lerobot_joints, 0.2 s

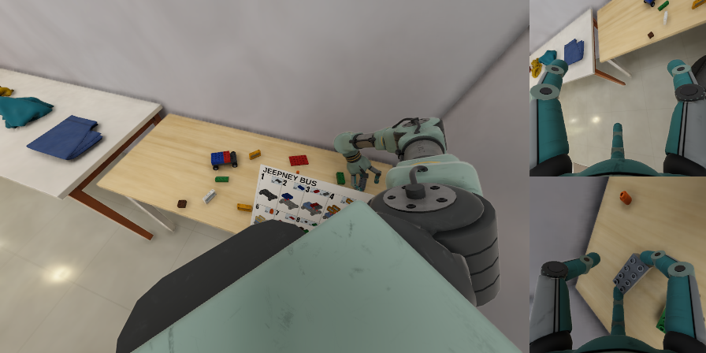R joints 46 67 -91 63 100 -97 3, 224 -673 66, -57 -35 -75, 63 40 -66, 68, tips 0 -37 146, 37 23 148, -38 23 148. L joints -30 68 74 122 -109 105 -142, 346 464 496, 66 -35 -66, -56 -82 -12, 142, tips 0 82 147, 71 -41 147, -71 -41 147. Torso joints 472. Base. Head -32 55. Camera 85 -38 757, 49 -30 -82, -53 -85 0
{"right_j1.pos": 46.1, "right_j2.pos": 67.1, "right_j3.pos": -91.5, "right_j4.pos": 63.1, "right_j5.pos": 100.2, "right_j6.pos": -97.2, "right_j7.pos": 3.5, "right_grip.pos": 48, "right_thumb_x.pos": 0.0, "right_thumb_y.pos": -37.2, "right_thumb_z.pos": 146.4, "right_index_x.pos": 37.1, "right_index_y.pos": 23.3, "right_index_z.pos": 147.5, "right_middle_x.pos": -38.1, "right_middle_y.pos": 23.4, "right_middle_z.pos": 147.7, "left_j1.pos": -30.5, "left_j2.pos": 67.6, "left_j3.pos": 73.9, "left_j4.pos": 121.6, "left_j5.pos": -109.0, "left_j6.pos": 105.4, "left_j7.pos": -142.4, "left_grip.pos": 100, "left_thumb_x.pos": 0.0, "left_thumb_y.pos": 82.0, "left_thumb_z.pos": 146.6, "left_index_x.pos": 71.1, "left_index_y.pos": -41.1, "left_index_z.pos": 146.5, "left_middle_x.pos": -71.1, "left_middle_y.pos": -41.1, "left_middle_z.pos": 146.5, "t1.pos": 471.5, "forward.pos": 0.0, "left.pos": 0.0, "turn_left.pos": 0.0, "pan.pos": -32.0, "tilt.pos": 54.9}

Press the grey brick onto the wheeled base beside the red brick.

{"right_j1.pos": 46.9, "right_j2.pos": 68.2, "right_j3.pos": -91.4, "right_j4.pos": 64.8, "right_j5.pos": 100.7, "right_j6.pos": -98.6, "right_j7.pos": 4.4, "right_grip.pos": 37, "right_thumb_x.pos": 0.0, "right_thumb_y.pos": -37.1, "right_thumb_z.pos": 147.1, "right_index_x.pos": 26.1, "right_index_y.pos": 21.3, "right_index_z.pos": 145.5, "right_middle_x.pos": -26.1, "right_middle_y.pos": 21.4, "right_middle_z.pos": 145.7, "left_j1.pos": -30.4, "left_j2.pos": 67.6, "left_j3.pos": 73.9, "left_j4.pos": 121.5, "left_j5.pos": -109.0, "left_j6.pos": 105.4, "left_j7.pos": -142.4, "left_grip.pos": 100, "left_thumb_x.pos": 0.0, "left_thumb_y.pos": 82.0, "left_thumb_z.pos": 146.6, "left_index_x.pos": 71.1, "left_index_y.pos": -41.1, "left_index_z.pos": 146.5, "left_middle_x.pos": -71.1, "left_middle_y.pos": -41.1, "left_middle_z.pos": 146.5, "t1.pos": 471.5, "forward.pos": -0.1, "left.pos": -0.1, "turn_left.pos": 0.0, "pan.pos": -32.0, "tilt.pos": 54.9}
